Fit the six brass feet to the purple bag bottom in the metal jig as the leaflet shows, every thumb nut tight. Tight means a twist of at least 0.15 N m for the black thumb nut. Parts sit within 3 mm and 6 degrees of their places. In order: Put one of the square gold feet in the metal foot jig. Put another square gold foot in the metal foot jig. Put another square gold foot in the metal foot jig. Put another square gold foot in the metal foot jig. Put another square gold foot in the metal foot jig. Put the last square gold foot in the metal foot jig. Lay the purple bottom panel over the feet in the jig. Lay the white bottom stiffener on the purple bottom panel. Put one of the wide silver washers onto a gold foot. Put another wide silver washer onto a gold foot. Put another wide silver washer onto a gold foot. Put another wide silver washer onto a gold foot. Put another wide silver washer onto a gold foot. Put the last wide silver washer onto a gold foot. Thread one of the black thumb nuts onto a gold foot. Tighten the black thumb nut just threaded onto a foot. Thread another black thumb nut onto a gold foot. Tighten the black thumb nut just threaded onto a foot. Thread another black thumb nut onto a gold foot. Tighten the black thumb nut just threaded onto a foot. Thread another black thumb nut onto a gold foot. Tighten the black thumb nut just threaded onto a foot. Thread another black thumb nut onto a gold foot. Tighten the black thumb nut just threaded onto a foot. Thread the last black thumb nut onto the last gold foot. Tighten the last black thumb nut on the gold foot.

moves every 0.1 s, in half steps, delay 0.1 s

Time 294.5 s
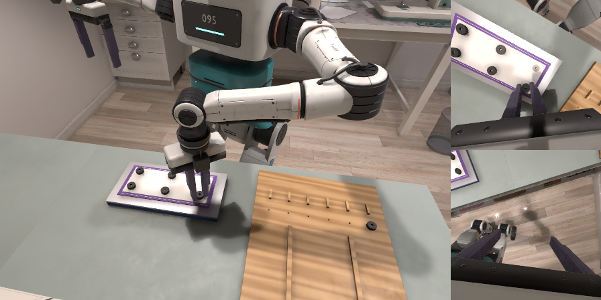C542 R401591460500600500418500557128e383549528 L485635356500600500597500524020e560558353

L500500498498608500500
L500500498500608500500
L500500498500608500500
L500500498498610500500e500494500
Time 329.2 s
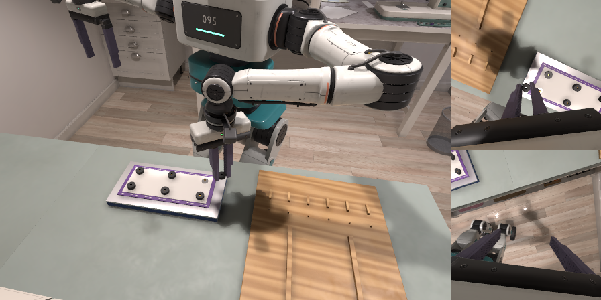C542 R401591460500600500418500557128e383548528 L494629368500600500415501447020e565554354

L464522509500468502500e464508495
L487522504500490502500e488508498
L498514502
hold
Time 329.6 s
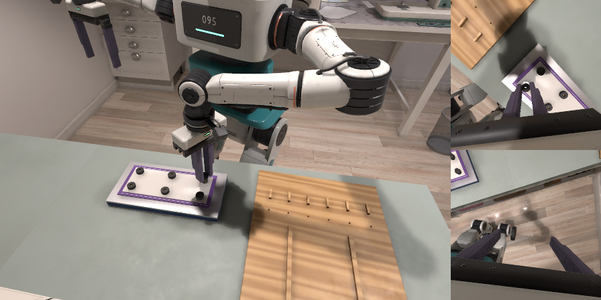C542 R401590460500600500418500557128e383549528 L487633370500600500428500431021e560555353

hold
hold
L500504498
L500508498
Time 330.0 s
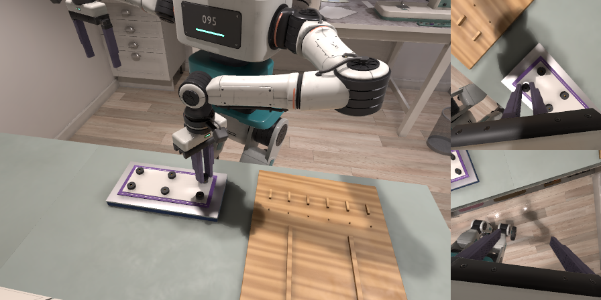C542 R401591460500600500418500557128e383549528 L487634370500600500428500431021e560555353

L502508500
L502506500
L500504500
hold
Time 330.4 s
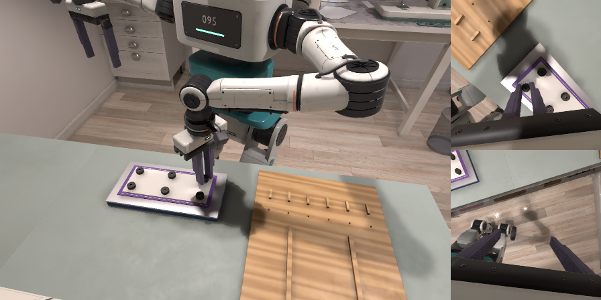C542 R401591460500600500418500557128e383549528 L488635370500600500428500431021e560556353

L500500500
hold
L500500500500506500500
L500500500500546500500
L500500500500588500500
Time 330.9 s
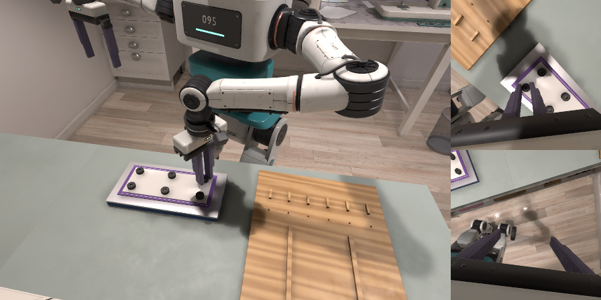C542 R401591460500600500418500557128e383549528 L487635370500600500427500432021e560556353

L500500500500604502500
L500500500500608502500e502496500
L500500500500608500500
L500500500500608500500
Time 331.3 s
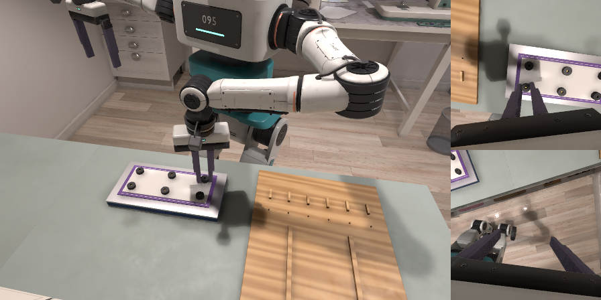C542 R401590460500600500418500557128e383548528 L487636370500600500400500500021e560556353

L500500500500608500500
L500500500500610502500e502494500
L500500500500610502500
L500500500500608500500
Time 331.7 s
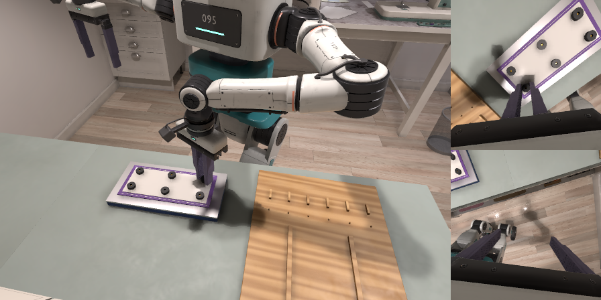C542 R401590460500600500418500557128e383548528 L487636370500600500433500574021e560556353

L500500500500608500500
L500500500500608500500
L500500500500608500500
L500500500500608500500e500494500
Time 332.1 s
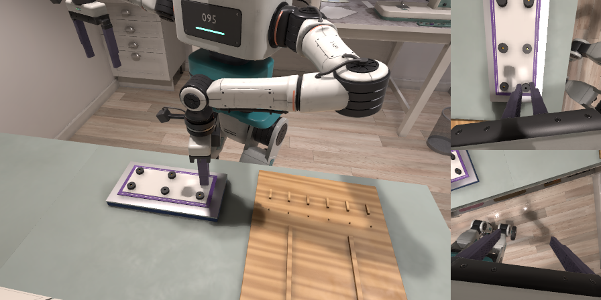C542 R401591460500600500418500557128e383548528 L487636370500600500520500598021e560556353

L500500500500610500500
L500500500500610500500
L500500500500608500500
L500500500500608500500
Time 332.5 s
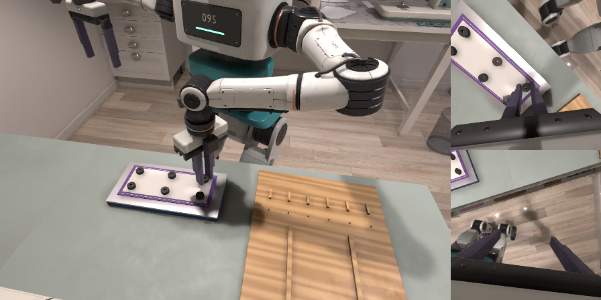C542 R401591460500600500418500557128e383548528 L487636370500600500586500550021e560556353

L500500500500608500500e500494500
L500500500500608500500
L500500500500610500500
L500500500500610500500
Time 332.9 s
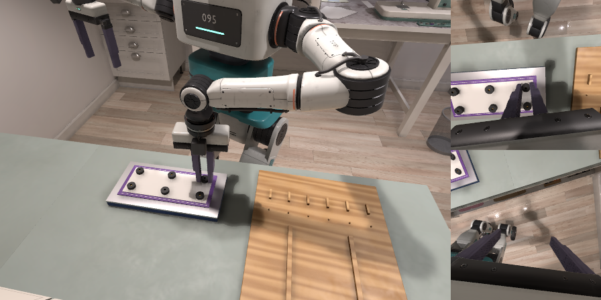C542 R401591460500600500418500557128e383548528 L488636370500600500595500470021e560555353

L500500500500608500500
L500500500500608500500e500494500
L500500500500608500500
L500500500500602500510
